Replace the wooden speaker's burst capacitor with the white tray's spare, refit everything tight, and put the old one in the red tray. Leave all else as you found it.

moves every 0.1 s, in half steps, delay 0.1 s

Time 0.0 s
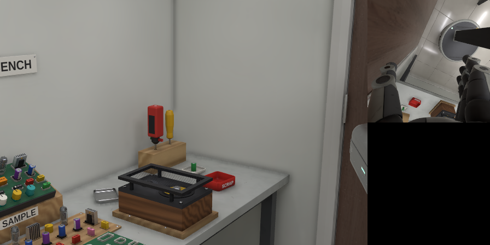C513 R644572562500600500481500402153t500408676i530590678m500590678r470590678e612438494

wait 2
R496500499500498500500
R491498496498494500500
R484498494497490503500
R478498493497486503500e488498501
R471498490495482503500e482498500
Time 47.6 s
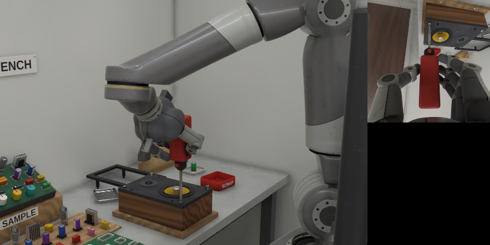C513 R497577524536564568413497549035t500472674i530529678m500530678r470529678e564497478

hold
hold
hold
hold
R502514501498500500500
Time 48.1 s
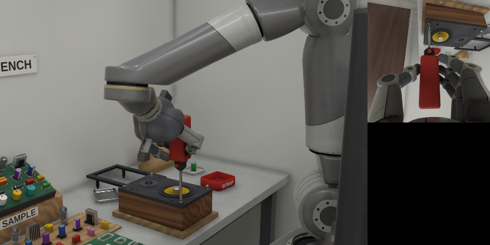C513 R496577524536564568413497549035t500472674i530529678m500530678r470529678e563497478

hold
hold
hold
hold
R503514503
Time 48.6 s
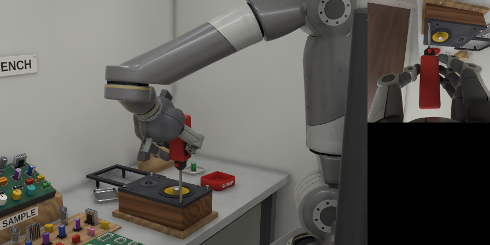C513 R496577524536564568413497549035t500472674i530529678m500530677r470529678e564497478

hold
hold
hold
hold
hold
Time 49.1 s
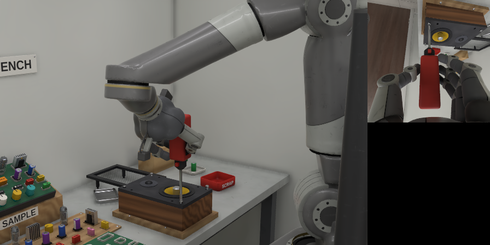C513 R497576524536564568413497549035t500472674i530529678m500530677r470529678e564497478

R500514502
hold
hold
hold
hold
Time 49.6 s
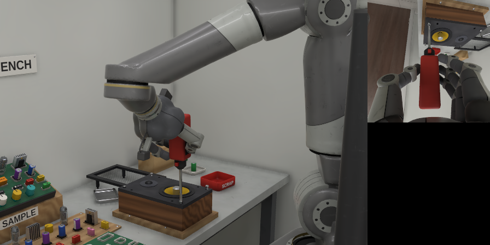C513 R496576524536564568413497549035t500472674i530529678m500530678r470529678e564497478

hold
hold
R503516503
hold
hold
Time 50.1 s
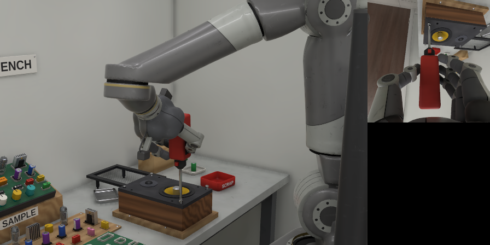C513 R496576524536564568413497549035t500472674i530529678m500530677r470529678e564497478

hold
hold
hold
hold
hold
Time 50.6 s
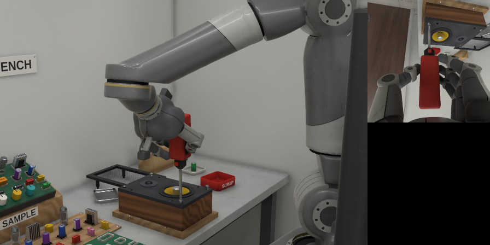C513 R496576524536564568413497549035t500472674i530529678m500530677r470529678e564497478

hold
hold
hold
hold
hold
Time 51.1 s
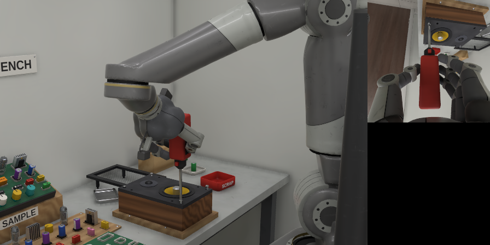C513 R496576524536564568413497549035t500472674i530529678m500530677r470529678e564497478

hold
hold
hold
hold
R502510501
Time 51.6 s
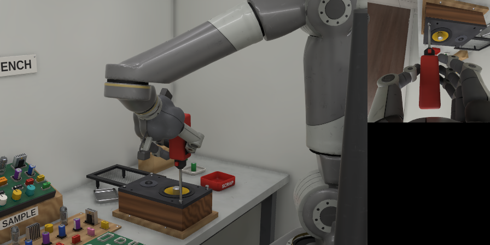C513 R496576524536564568413497549035t500472674i530529678m500530677r470529678e564497478

R502504501
R502496501
R500488502
R494476508
R481470515
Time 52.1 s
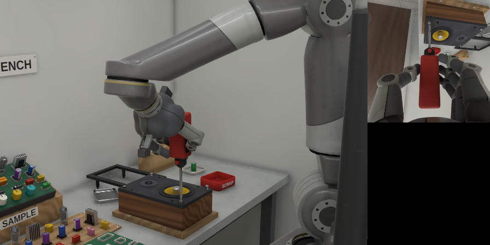C513 R496573525536564568413498549035t500472674i530529678m500530678r470529678e565497478

R456480531
R433494547500498500500
R419500556
R415498559
R414498562
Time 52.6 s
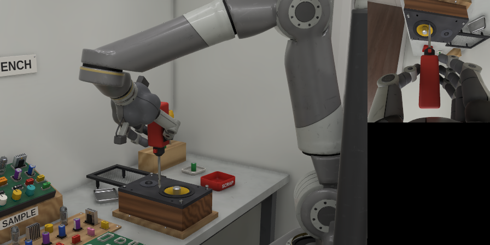C513 R478571537536564567413498548035t500472674i530529678m500530678r470529678e548500482

R414500560500498502500
R423502555
R435504548
R458506529
R482510510
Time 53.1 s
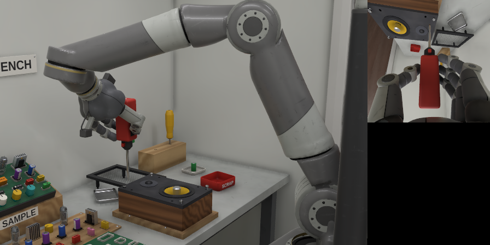C513 R460572551536565567412498548035t500472674i530529678m500530678r470529678e530507488

R497506503
R500502500500498502500
R500502500
hold
hold
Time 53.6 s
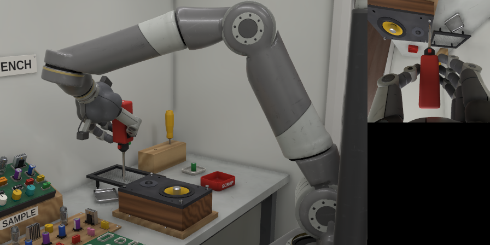C513 R459573551535565568412497548035t500472674i530529678m500530678r470529678e530507488

hold
hold
R502506500
R502514500
R500516500
R500514500
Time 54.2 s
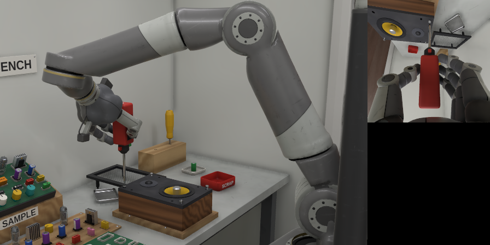C513 R459575551534565568412497547035t500472674i530529678m500530678r470529678e530507488

R500516500
R500516500
R500518500
hold
hold
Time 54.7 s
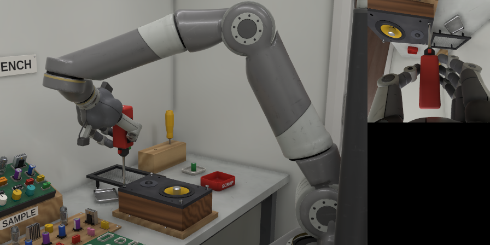C513 R459577551534565568412496547035t500472674i530529678m500530678r470529678e529507488

R500516500
hold
hold
hold
hold
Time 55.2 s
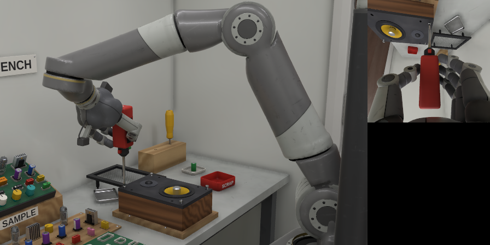C513 R459577551534565568412496547035t500472674i530529678m500530678r470529678e529507488

hold
hold
hold
R500516502
hold
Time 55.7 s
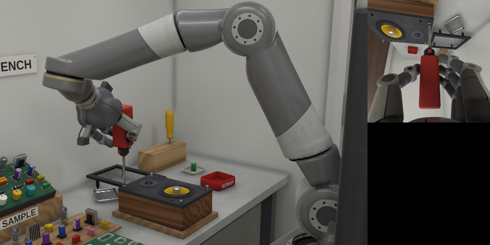C513 R459576551534564568412496547035t500472674i530529678m500530678r470529678e530507488

hold
hold
hold
hold
hold
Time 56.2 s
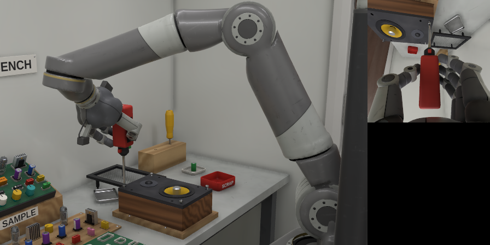C513 R459576551534565568412496547035t500472674i530529678m500530678r470529678e530507488

R500518500
hold
hold
R500518502
hold
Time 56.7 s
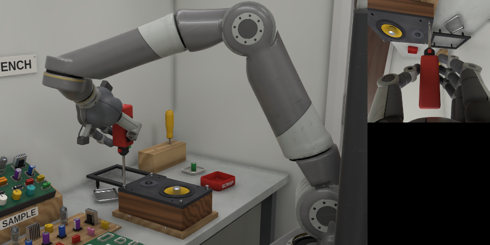C513 R459576551534564568412496547035t500472674i530529678m500530678r470529678e530507488

hold
hold
hold
hold
hold
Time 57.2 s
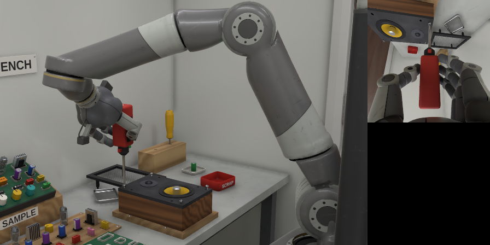C513 R459576551534564568412496547035t500472674i530529678m500530678r470529678e530507488

hold
hold
hold
hold
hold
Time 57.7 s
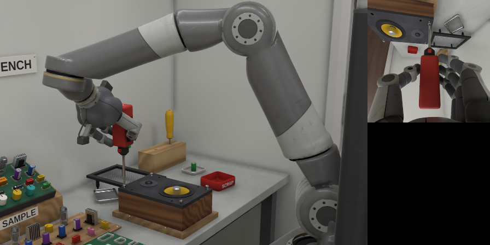C513 R459576551534564568412496547035t500472674i530529678m500530678r470529678e530507488

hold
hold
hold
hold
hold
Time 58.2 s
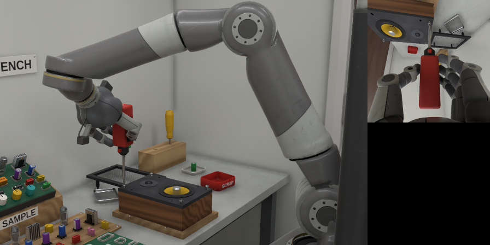C513 R459576551534564568412496547035t500472674i530529678m500530678r470529678e530507488

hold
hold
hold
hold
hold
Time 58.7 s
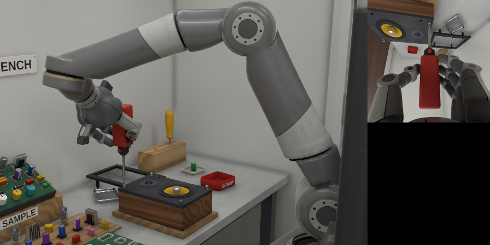C513 R459576551534564568412496547035t500472674i530529678m500530678r470529678e530507488

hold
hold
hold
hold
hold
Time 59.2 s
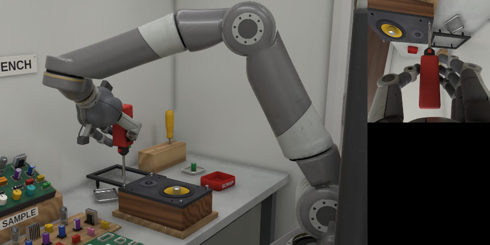C513 R459576551534564568412496547035t500472674i530529678m500530678r470529678e530507488

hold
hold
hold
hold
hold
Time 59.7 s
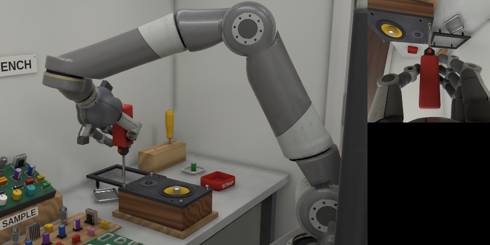C513 R459576551534564568412496547035t500472674i530529678m500530678r470529678e530507488

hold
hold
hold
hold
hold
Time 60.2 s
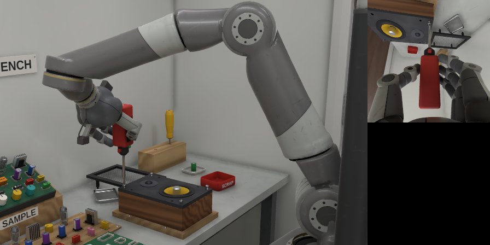C513 R459576551534564568412496547035t500472674i530529678m500530678r470529678e530507488

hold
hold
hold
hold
R500512502
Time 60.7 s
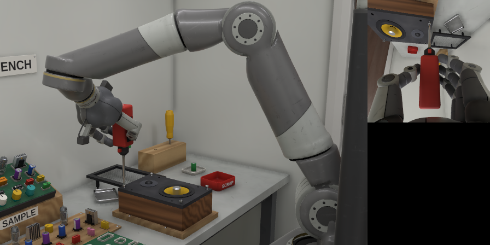C513 R459576551534564568412496547035t500472674i530529678m500530678r470529678e530507488

R500506500
R500498500
R502488501
R503474505500498500500
R503466514500494500500
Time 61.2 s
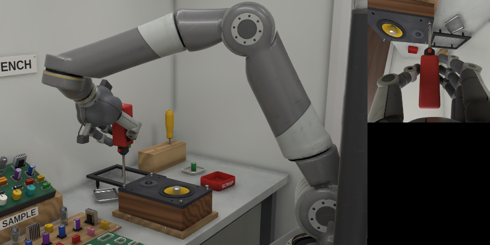C513 R459574551534565568412497547035t500472674i530529678m500530678r470529678e531507488

R508476543500482500500
R516494574500470500500
R520502594500460500500
R522502600500456502500
R520502602500454502500
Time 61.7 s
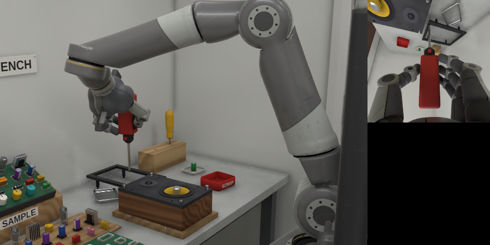C513 R462571569517565574403498524035t500472674i530529678m500530678r470529678e544502489

R523502606500454502500
R523502606500454500500
R521504606498452500500
R521504604499454502500
R522502600500456502500
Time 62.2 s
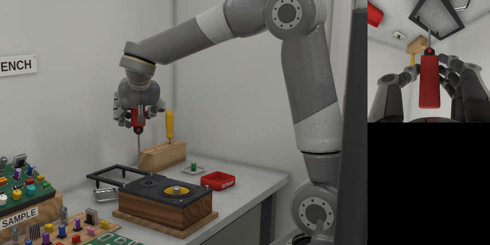C513 R467572598485566574402498482035t500472674i530529678m500530678r470529678e555499491

R518500584500464502500
R513498565500472502500
R509498555502476501500
R511498553502476501500
R511500555500476500500
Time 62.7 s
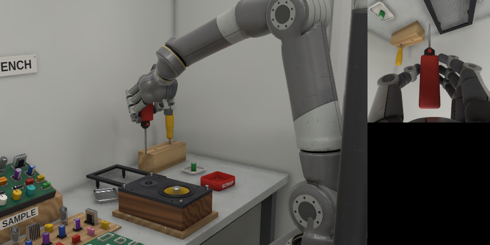C513 R470573617463565567411497454035t500472674i530529678m500530678r470529678e556500499

R511500555500478500500
R511500553500478502500
R511500553500478502500
R512500561500476500500
R512502567500472500500
